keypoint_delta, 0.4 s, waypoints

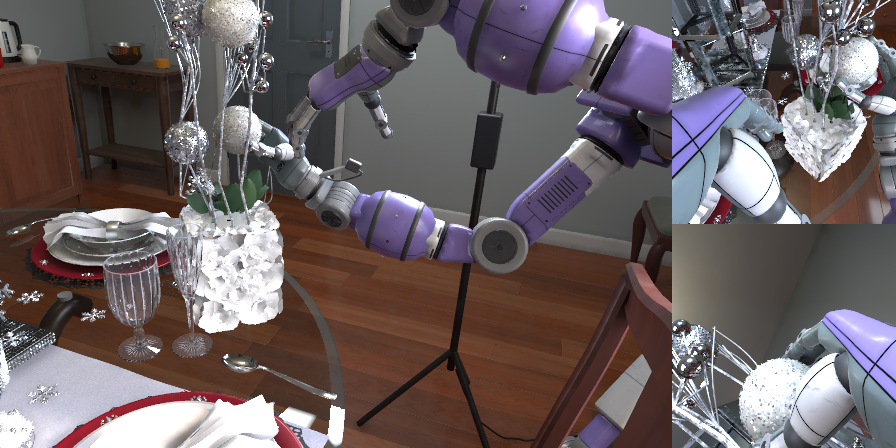R -148 222 897, -66 -47 -58, -46 -35 81, 75, tips 15 2 124, 21 92 126, 4 92 125, -13 88 121. L 17 180 723, 11 90 43, 99 -14 2, 96, tips 15 12 123, 21 -106 124, 4 -106 125, -13 -107 122. Camera 541, 2 40 92, 100 -4 0

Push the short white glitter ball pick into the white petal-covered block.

R500510499494496511509505485t499520499i500495500m501487499r500499500 L500500500
